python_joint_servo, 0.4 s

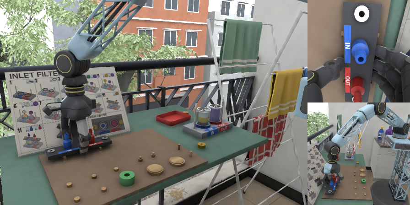R joints -43 65 -1 68 1 47 37, 679 561 36, 0 0 -100, 100 9 0, 52, tips 0 -38 175, 30 37 178, 0 37 178, -30 37 178. Torso joints 586. Base. Camera -64 698 386, 83 -48 -27, -50 -87 2
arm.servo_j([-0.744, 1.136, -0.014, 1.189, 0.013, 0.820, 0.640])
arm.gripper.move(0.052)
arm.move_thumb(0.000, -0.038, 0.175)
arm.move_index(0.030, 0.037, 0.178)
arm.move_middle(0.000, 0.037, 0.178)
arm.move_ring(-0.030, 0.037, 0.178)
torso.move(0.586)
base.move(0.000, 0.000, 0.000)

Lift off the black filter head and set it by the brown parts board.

arm.servo_j([-0.745, 1.135, -0.014, 1.192, 0.013, 0.819, 0.640])
arm.gripper.move(0.053)
arm.move_thumb(0.000, -0.039, 0.175)
arm.move_index(0.030, 0.038, 0.178)
arm.move_middle(0.000, 0.038, 0.178)
arm.move_ring(-0.030, 0.038, 0.178)
